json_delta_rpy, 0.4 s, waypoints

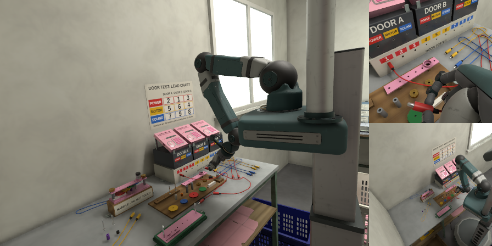R 383 -49 119, 47 46 -75, 37 -88 -30, 1, tips 18 35 106, 24 56 108, 7 46 62. Camera -76 733 527, 58 -79 -18, -81 -57 -10

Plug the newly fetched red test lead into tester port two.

{"arm": {"position": {"x": 75.5, "y": -44.3, "z": 3.4}, "rotation": {"roll": 10.7, "pitch": 5.8, "yaw": -16.8}, "grip": 0.00, "thumb": {"thumb_x": 3.0, "thumb_y": 20.1, "thumb_z": -12.8}, "index": {"index_x": -1.1, "index_y": -17.8, "index_z": -12.7}, "middle": {"middle_x": 0.0, "middle_y": -0.7, "middle_z": 0.2}}}
